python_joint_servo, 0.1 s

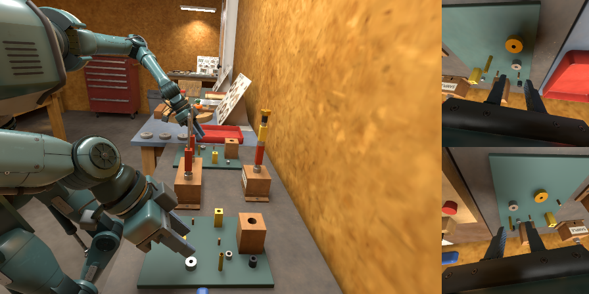R joints 92 70 -120 118 -138 39 -121, 481 -287 889, 59 15 -80, -24 97 0, 37. L joints 92 65 -123 114 -140 37 -117, 496 274 872, 58 -16 -80, 26 97 0, 36. Torso joints 414. Base. Camera 507 -587 1203, 8 91 -40, 100 -6 7
right.servo_j([1.612, 1.224, -2.095, 2.060, -2.407, 0.683, -2.114])
right.gripper.move(0.037)
left.servo_j([1.608, 1.127, -2.140, 1.988, -2.447, 0.643, -2.049])
left.gripper.move(0.036)
torso.move(0.414)
base.move(0.000, 0.000, 0.000)

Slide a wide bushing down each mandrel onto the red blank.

right.servo_j([1.536, 1.187, -2.089, 2.010, -2.491, 0.636, -2.059])
left.servo_j([1.575, 1.111, -2.137, 1.960, -2.475, 0.614, -2.038])
